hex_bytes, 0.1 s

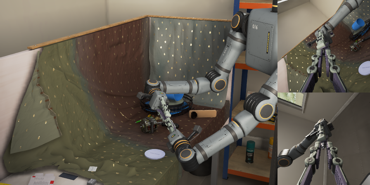R 109 625 1583, 23 24 -94, -38 92 14, 13. L 121 637 1536, -24 -24 94, 59 73 34, 6. Camera 906, 0 31 95, 100 1 0

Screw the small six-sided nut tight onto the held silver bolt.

8008008008047F96BFDFE7FA8017FD80280E6C1FFF
